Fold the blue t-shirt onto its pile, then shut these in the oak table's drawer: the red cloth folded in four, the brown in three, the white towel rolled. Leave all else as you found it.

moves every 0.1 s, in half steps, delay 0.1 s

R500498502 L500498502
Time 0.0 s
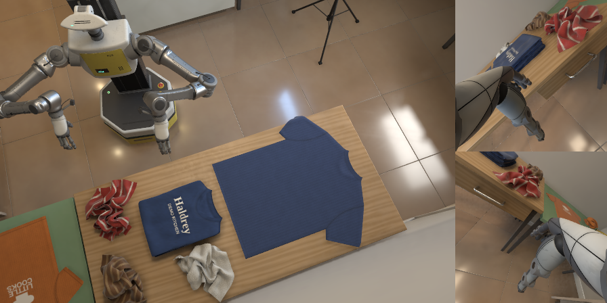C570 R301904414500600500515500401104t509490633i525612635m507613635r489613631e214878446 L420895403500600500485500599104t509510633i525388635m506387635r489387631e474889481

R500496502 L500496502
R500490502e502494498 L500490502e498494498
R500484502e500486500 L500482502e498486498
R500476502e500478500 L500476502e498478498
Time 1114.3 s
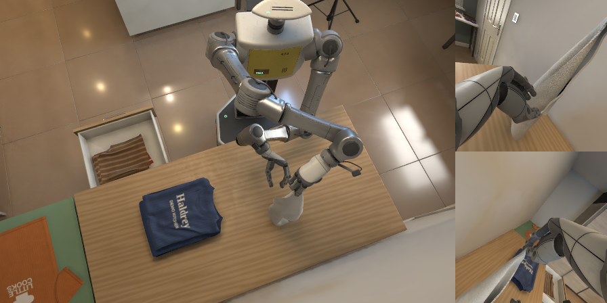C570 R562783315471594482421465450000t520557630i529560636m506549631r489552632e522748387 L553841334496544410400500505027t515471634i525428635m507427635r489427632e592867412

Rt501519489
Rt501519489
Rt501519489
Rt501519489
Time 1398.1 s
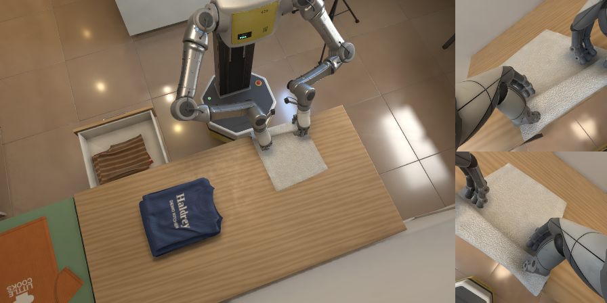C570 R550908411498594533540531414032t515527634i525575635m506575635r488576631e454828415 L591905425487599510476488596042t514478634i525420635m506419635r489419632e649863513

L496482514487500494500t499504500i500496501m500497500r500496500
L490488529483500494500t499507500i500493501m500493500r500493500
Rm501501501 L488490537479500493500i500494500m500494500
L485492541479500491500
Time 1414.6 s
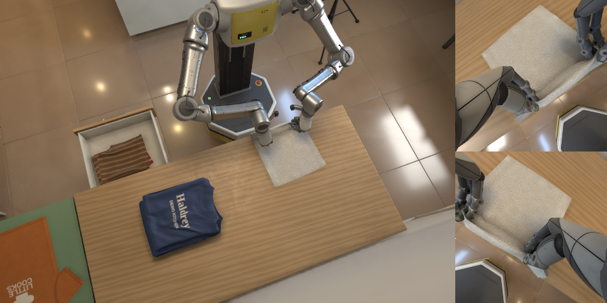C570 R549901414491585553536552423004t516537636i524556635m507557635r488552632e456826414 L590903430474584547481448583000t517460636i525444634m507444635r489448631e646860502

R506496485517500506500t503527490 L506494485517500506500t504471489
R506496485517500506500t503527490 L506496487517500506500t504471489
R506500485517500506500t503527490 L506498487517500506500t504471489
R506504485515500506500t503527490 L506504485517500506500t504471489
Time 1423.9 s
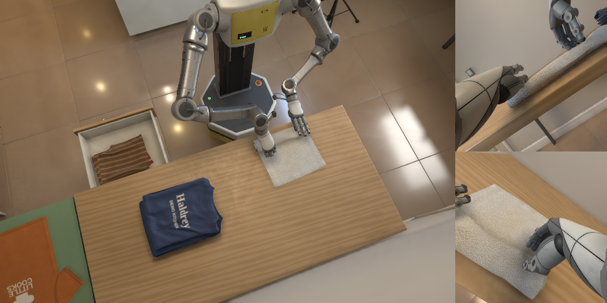C570 R554903398505599514541511409031t515527635i525574635m507574635r488575632e454833417 L594917429515579441480561577039t530395601i529345605m505334610r481344605e639879543

R500472502
R498474500
R495484507492502499500t499496500i500504500m500504500r500504500
R490496519480502496500
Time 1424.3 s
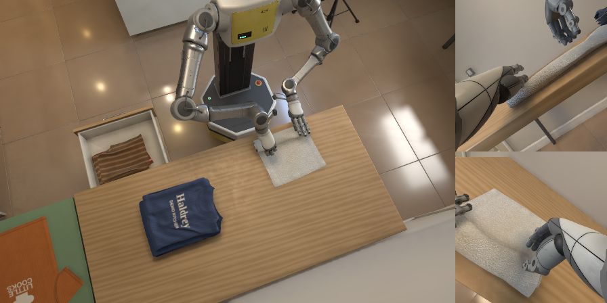C570 R554898398505599514541511409031t515527635i525574635m507575636r488575632e453829416 L594917429515579441480561577039t530395601i529345605m505334610r481344605e639879543

R487504525473500493500e482532518
R487506527471500490500e482536520
R489508527471500490500
R489508525471502490500
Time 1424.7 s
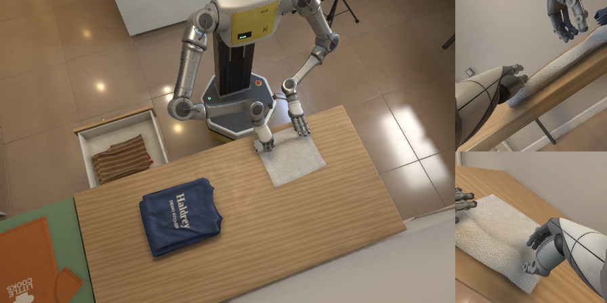C570 R552898402511599494540490409039t514523635i525578635m507579636r488579632e449835419 L594917429515579441480561577039t530395601i529345605m505334610r481344605e639879543

R489506525473502491500
R487508527473500491500
R487508527471500490500e491536525
R489508525471500492500 L498498502
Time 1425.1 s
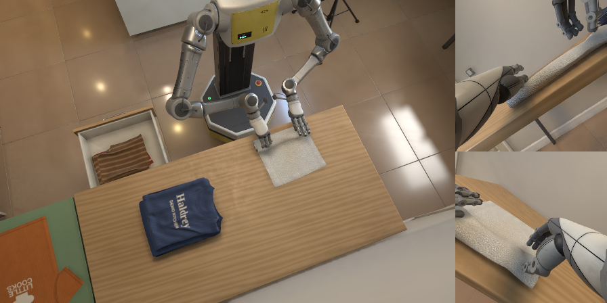C570 R550900406517595473538469413039t514523635i525578635m507579636r488579632e446845425 L594917429515579441480561577039t530395601i529345605m505334610r481344605e639879543

R489510525471500492500
R489510527471502490500
R489508525471502490500
R489510525473500491500e499528522
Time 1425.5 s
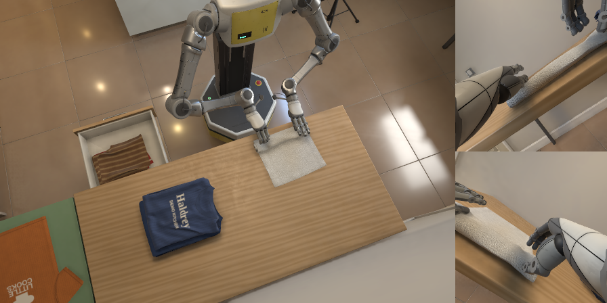C570 R548901411523585453534448422039t514523635i525578635m507579636r488579632e444853431 L594917429515579441480561577039t530395601i529345605m505334610r481344605e639879543

R492508517481500494500
hold
hold
R500498502
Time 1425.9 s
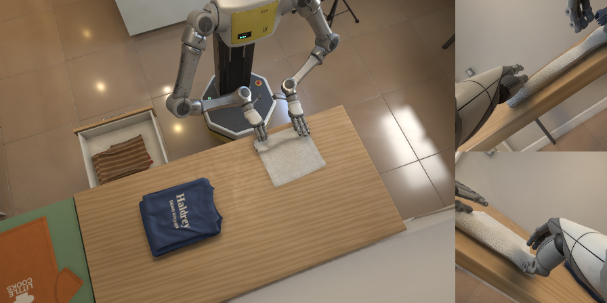C570 R546902413525579444532438428039t514523635i525578635m507579636r488579632e444857435 L594917429515579441480561577039t530395601i529345605m505334610r481344605e639879543

hold
Rt501506500i500509501m500503501
Rt505530497i501525499m500517504r500510501
Rt511557485i503556486m499554497r498533500
Rt514570470i503560475m498574481r496554491
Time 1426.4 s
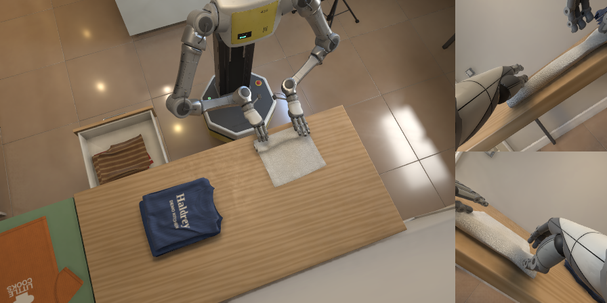C570 R546902413525579444532438428037t517539634i526595636m507589639r488584632e444857435 L594917429515579441480561577039t530395601i529345605m505334610r481344605e639879543

Rt512555468i502547473m498561475r493563475
Rt506527480m499529483r495544475
Rt502507494i501510490m499511490r497522483
Rt501503497m500507493r499507492
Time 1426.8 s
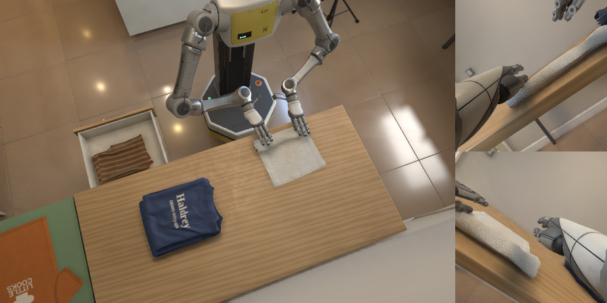C570 R546902413525579444532438428037t530602604i528652608m505659617r482652610e444857435 L594917429515579441480561577039t530395601i529345605m505334610r481344605e639879543

R498500502t501503497
R500514500
R500530496
R500536496
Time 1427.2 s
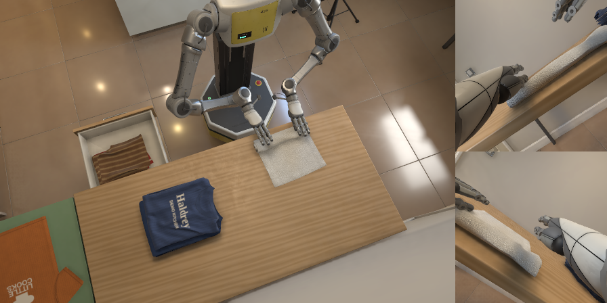C570 R546904413525579444532438428039t530604601i529655605m505665611r481656605e444857435 L594917429515579441480561577039t530395601i529345605m505334610r481344605e639879543

R502538496e510508503
R502532498
R500522500
R498516502
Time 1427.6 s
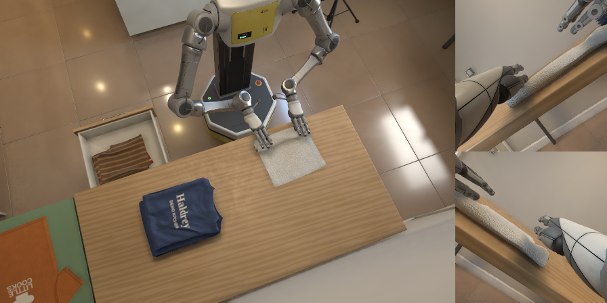C570 R547912411525579444532438428039t530604601i529655605m505665611r481656605e446860436 L594917429515579441480561577039t530395601i529345605m505334610r481344605e639879543

R498516502
R500516502
R500516502
R500510502
